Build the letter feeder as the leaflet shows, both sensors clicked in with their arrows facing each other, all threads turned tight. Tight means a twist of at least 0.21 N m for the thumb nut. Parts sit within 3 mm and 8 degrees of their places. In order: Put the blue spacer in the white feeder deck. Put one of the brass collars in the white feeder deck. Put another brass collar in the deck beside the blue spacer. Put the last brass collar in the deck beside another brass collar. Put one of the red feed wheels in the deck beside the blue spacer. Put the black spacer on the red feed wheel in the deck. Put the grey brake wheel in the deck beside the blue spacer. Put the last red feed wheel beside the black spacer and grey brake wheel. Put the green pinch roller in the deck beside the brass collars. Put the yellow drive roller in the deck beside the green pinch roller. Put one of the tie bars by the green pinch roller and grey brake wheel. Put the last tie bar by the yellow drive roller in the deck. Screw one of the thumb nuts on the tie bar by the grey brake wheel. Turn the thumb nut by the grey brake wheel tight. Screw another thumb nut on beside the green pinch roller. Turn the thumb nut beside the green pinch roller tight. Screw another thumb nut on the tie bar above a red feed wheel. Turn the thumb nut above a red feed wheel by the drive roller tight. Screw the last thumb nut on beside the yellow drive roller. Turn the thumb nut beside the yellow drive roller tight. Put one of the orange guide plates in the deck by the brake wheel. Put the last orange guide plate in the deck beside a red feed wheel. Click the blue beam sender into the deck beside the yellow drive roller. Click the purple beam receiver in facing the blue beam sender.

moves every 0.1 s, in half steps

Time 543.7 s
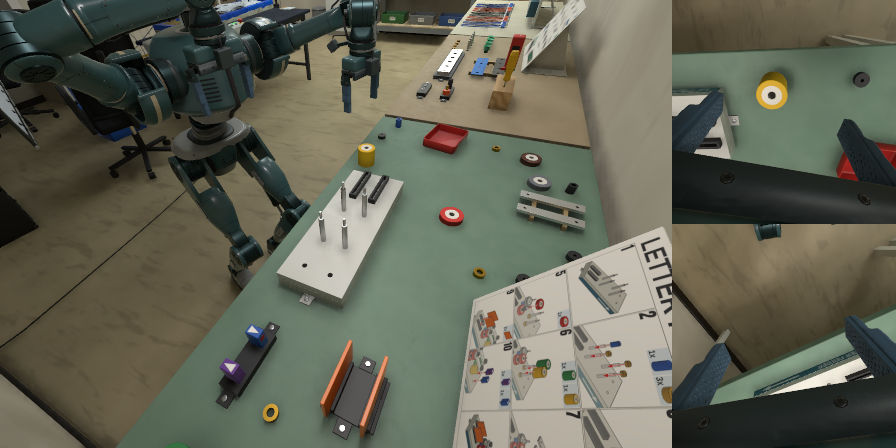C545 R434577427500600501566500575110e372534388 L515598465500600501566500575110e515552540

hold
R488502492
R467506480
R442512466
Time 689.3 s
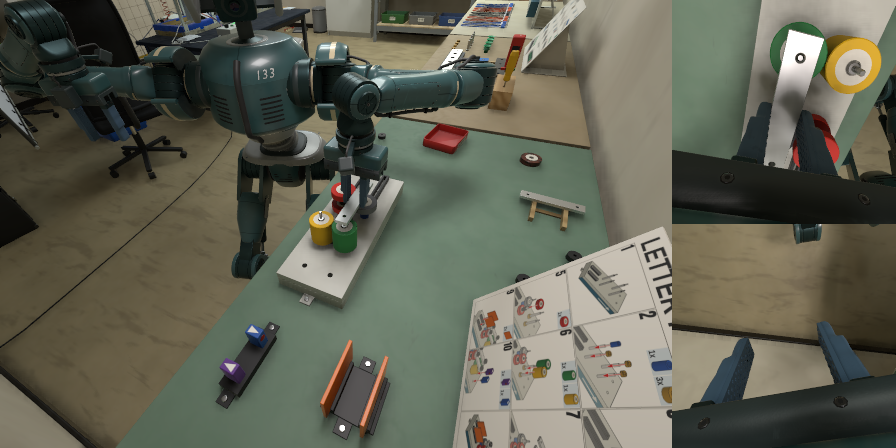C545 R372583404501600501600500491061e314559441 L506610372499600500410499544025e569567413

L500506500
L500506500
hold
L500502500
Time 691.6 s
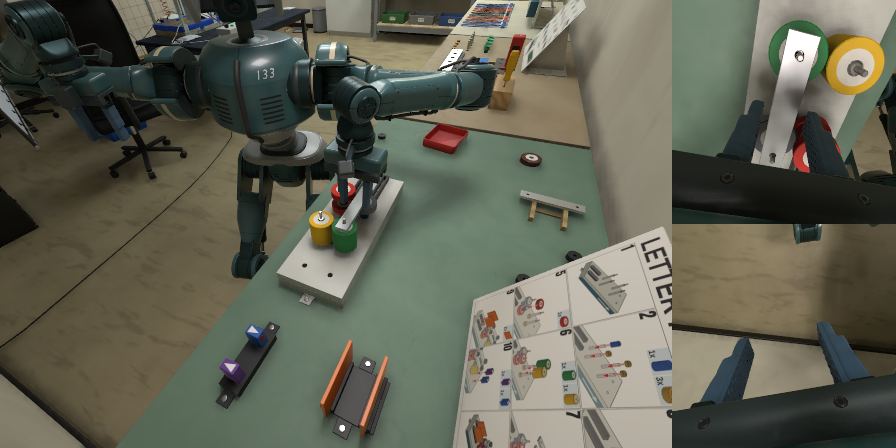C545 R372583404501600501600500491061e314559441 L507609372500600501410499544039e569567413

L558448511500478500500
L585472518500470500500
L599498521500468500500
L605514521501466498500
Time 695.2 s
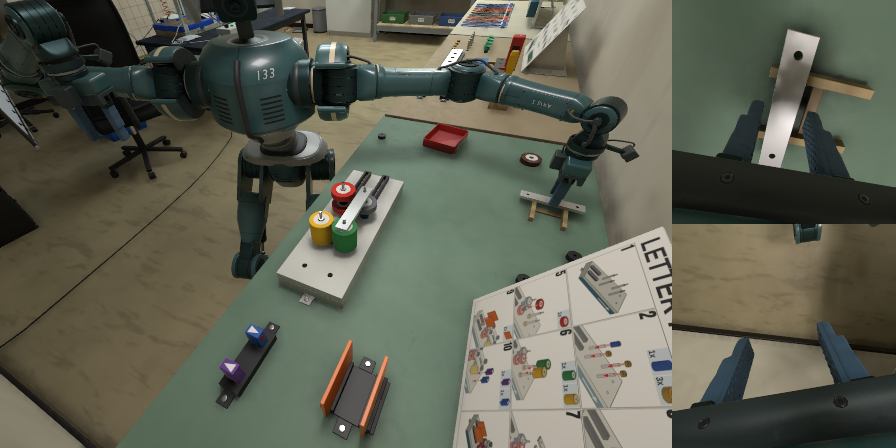C545 R372583404501600501600500491061e314560440 L633635398500600501449501414039e579578449

L500514500
L500506500
L500504500
hold
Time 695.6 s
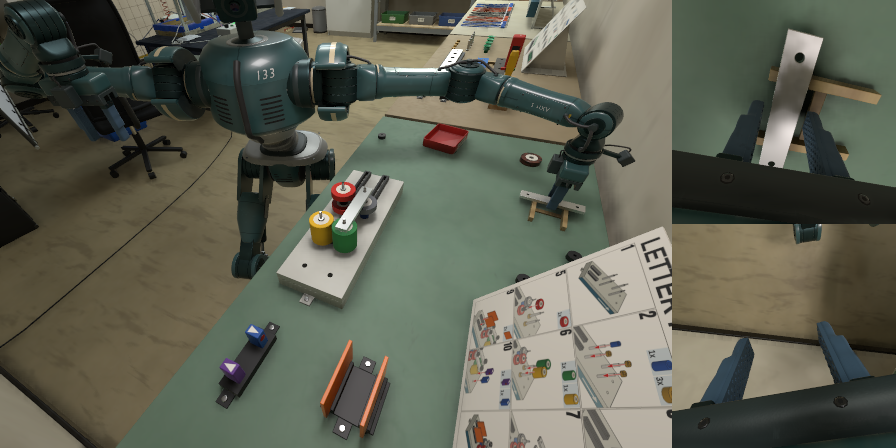C545 R372583404501600501600500491061e314560440 L633637398501600501449501414039e579579449

hold
hold
L500500500500500500461
hold
hold
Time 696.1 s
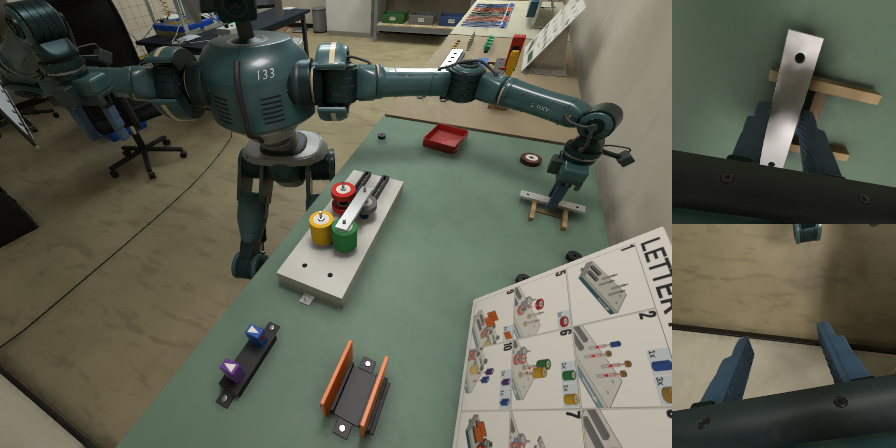C545 R372583404501600501600500491061e314560440 L633638398501600501449501414026e579579449

hold
hold
hold
L497476501
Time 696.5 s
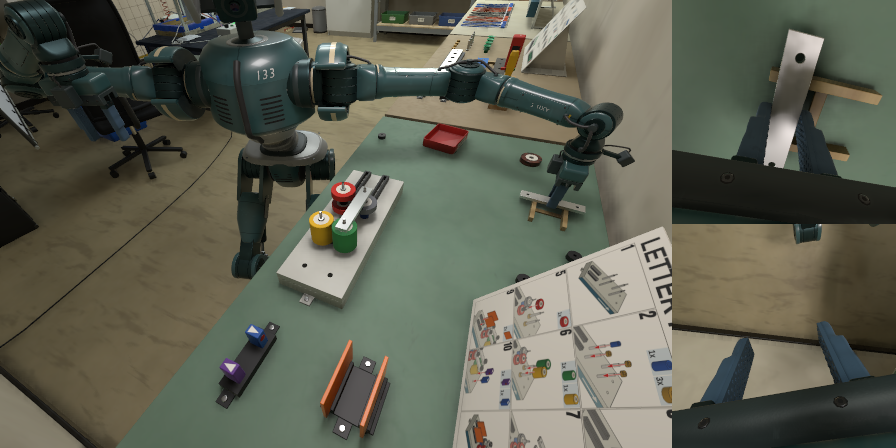C545 R372583404501600501600500491061e314560440 L633638398501600501449501414025e579579449

L492450499499502502500
L463438496499512502500
L431440492500524500500
L407452488501532498500e496514549
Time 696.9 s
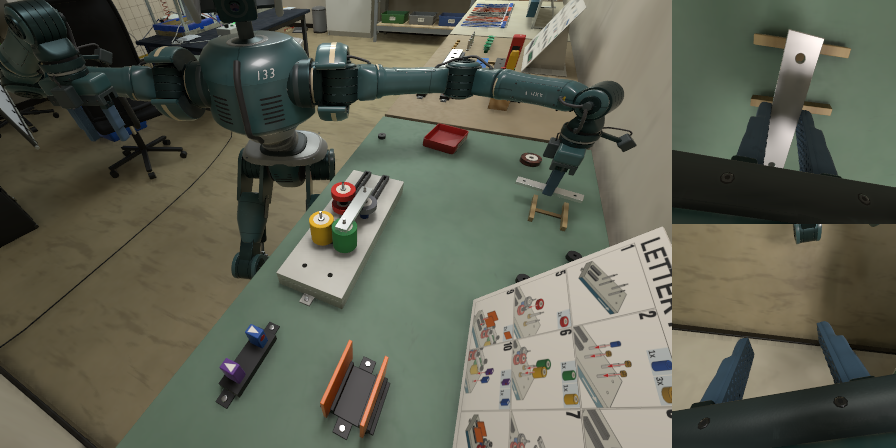C545 R372583404500600501600500491061e315560440 L626626397500600501441501419025e579579455

L395466486500532500500e497512541
L389476484499532502500e495512532
L389478486501532503500e496506524
L389480484501532503500e497502514
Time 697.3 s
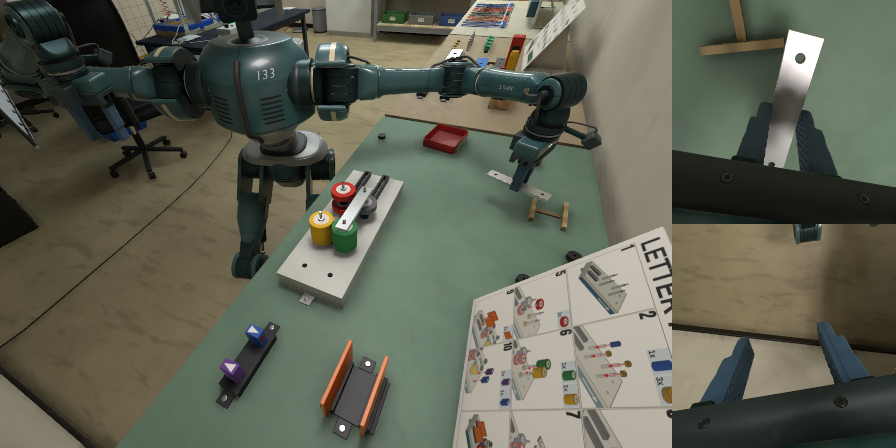C545 R372583404500600501600500491061e315560440 L601620393501600501422501437025e578581463

L387484485501532503500e499494510
L386482483499532502500
L387484483501532503500
L387482483501532503500
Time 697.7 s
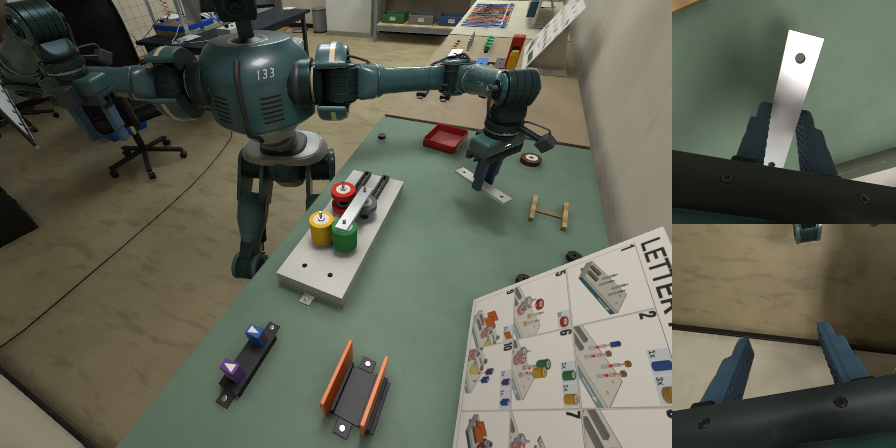C545 R372583404500600501600500491061e314560440 L578616390501600501410501457025e578580463

L387482483501532503500
L387482483501532503500
L386484483501532503500
L387484483499532502500
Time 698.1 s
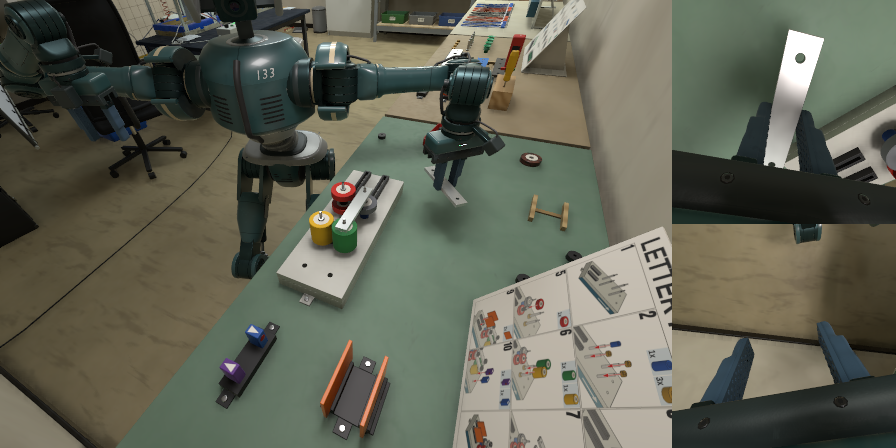C545 R372583404500600501600500491061e314560440 L557613387500600501403501475025e579578456

L387482483500532500500
L389482484500532500500
L387482483501532503500
L389482486501532503500
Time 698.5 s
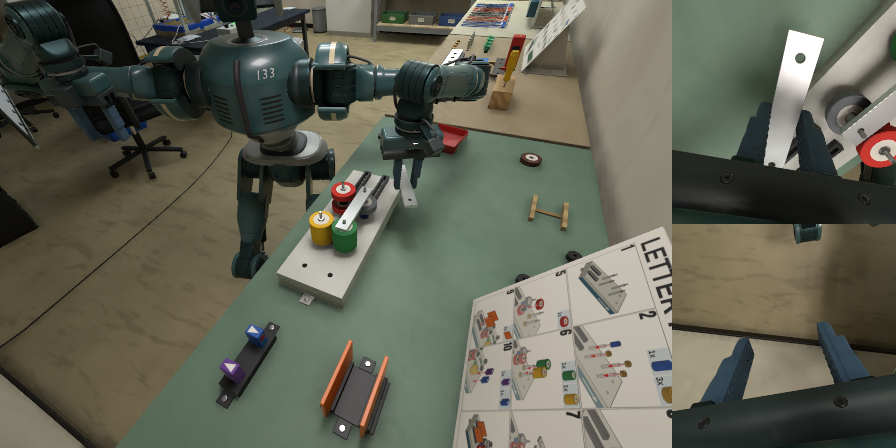C545 R372583404500600501600500491061e314560440 L534609383501600501400501498025e578575440

L387482485501532503500e476474403
L389484484500532500500e470468401
L390482482500532500500e462462401
L391484484499532502500e449470401
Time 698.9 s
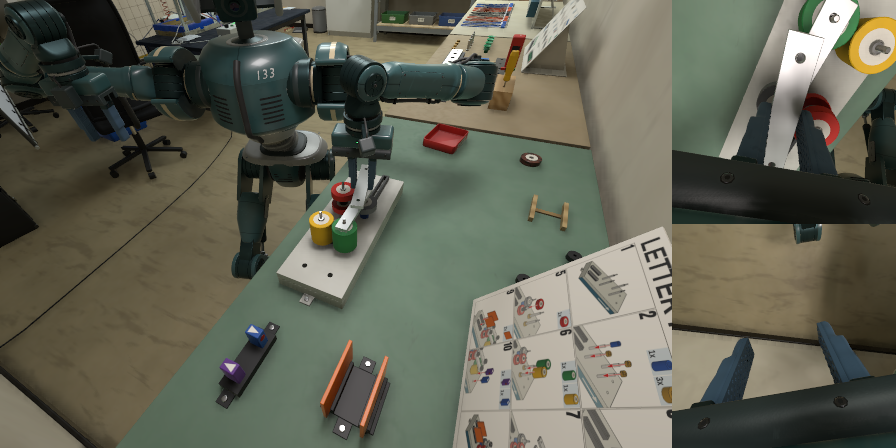C545 R372583404500600501600500491061e314560440 L511605380501600501402501522025e572568419

L393486485499530502500e443472405
L407492488499526502500e443478420
L428496488499520502500e450480441
L450502492499514502500
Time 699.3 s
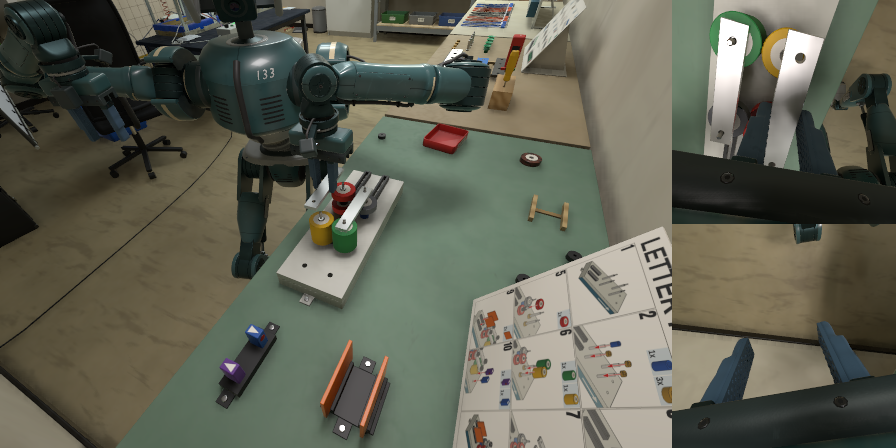C545 R372583404500600501600500491061e314560440 L491604377500600501408500540025e560563402

L470506496500510500500
L484506499
hold
hold
hold
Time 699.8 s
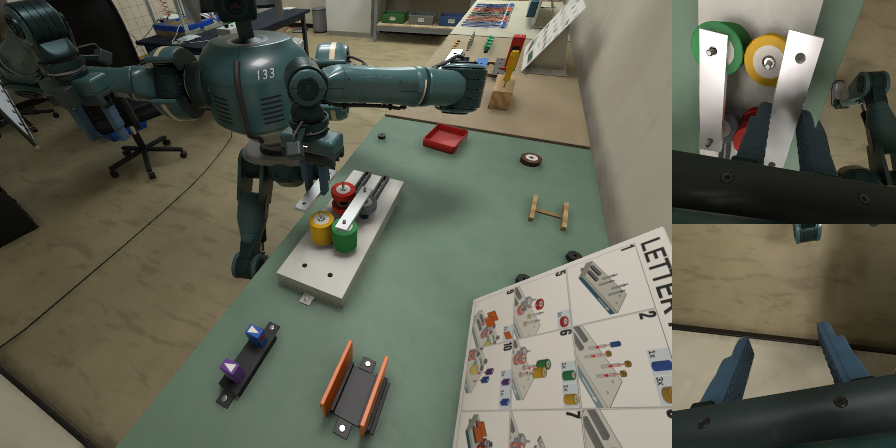C545 R372583404501600501600500491061e314560440 L487604377501600501410500544025e557563398

hold
L516506503499500502500
L532514506499500504500
L537516508
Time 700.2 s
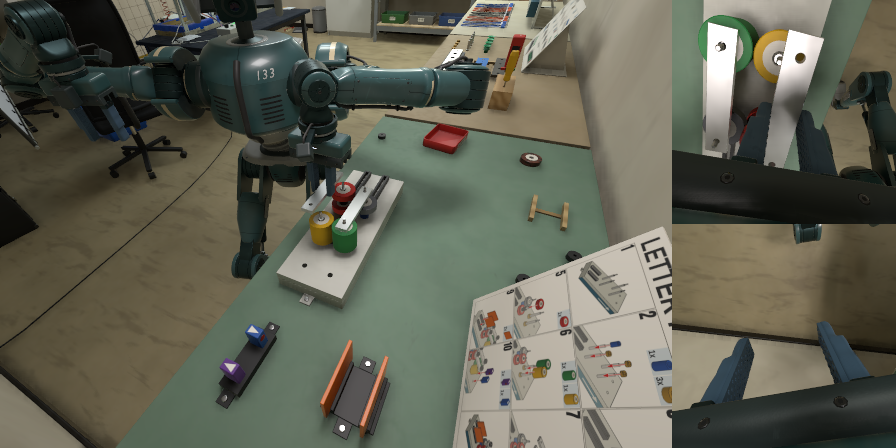C545 R372583404501600501600500491061e314560440 L491606377499600500410499544025e560564401

L533514507
L520512504
L508512501
L500510500
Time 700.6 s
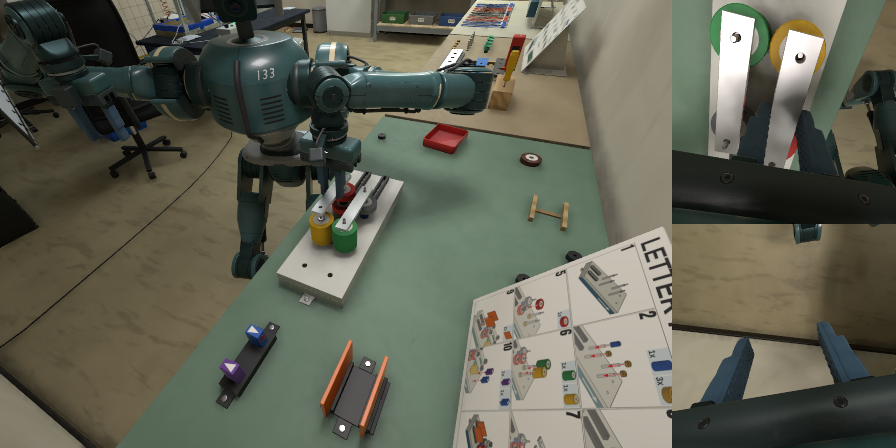C545 R372583404501600501600500491061e314560440 L494609378499600500410499544025e564566406

L498508499
L500506500
L500506500
L500506500
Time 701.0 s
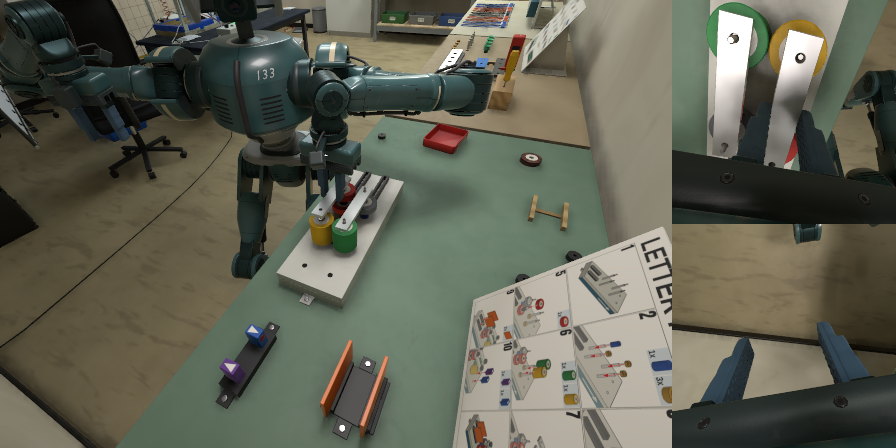C545 R372583404501600501600500491061e314560440 L494610378499600500410499544025e564567405

L500506500
L500504500
hold
hold
hold
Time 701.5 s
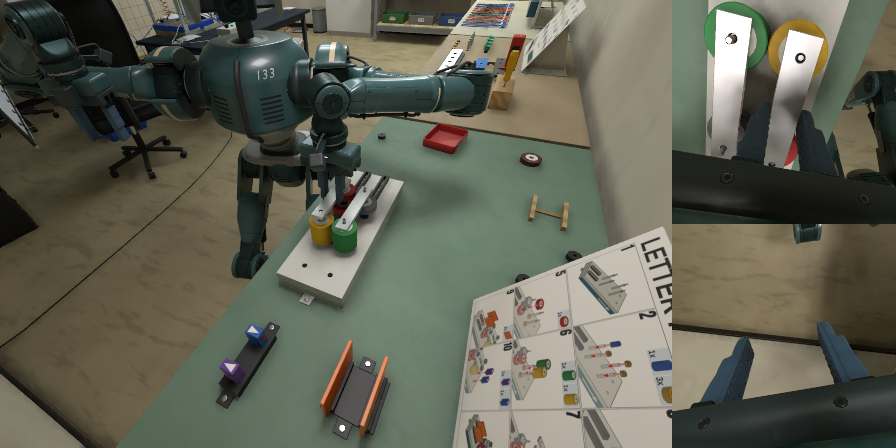C545 R372583404501600501600500491061e314560440 L494611378499600500410499544025e564567406

L500506500
L499514502
L499516502
L500510500
